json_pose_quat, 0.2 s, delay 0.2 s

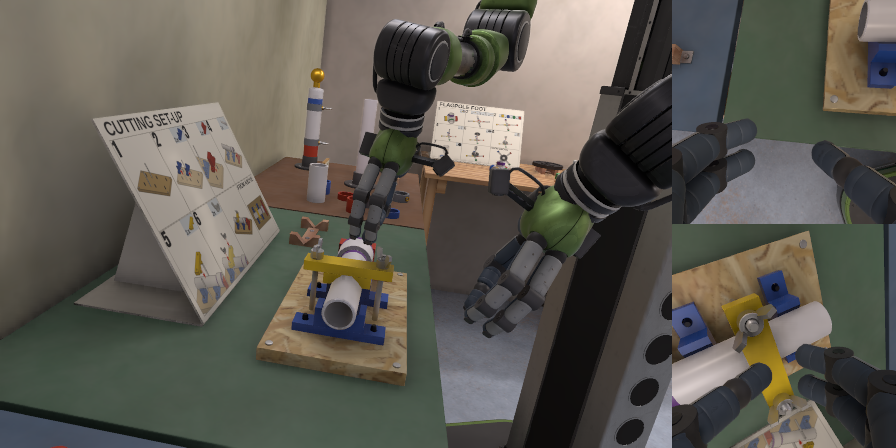R 472 129 931, 29 27 -92, 50 77 39, 16, tips 0 -17 146, 12 16 147, -12 16 147. L 400 317 914, 52 -2 -85, -33 -93 -18, 37, tips 0 28 145, 12 -27 147, -12 -27 147. Base. Camera 675 716 1135, -25 -92 -31, -97 22 11
{"right": {"position": [0.472, 0.129, 0.931], "rotation": [0.101, 0.286, 0.936, 0.176], "gripper": 0.016, "thumb": [0.000, -0.017, 0.146], "index": [0.012, 0.016, 0.147], "middle": [-0.012, 0.016, 0.147]}, "left": {"position": [0.400, 0.317, 0.914], "rotation": [0.041, -0.944, 0.189, -0.269], "gripper": 0.037, "thumb": [0.000, 0.028, 0.145], "index": [0.012, -0.027, 0.147], "middle": [-0.012, -0.027, 0.147]}, "base": [0.000, 0.000, 0.000]}

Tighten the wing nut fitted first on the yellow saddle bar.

{"right": {"position": [0.457, 0.137, 0.932], "rotation": [0.011, -0.093, 0.989, 0.117], "index": [0.012, 0.017, 0.147], "middle": [-0.012, 0.016, 0.146]}, "left": {"position": [0.399, 0.317, 0.914], "gripper": 0.038, "index": [0.012, -0.026, 0.147]}, "base": [0.000, 0.000, -0.001]}
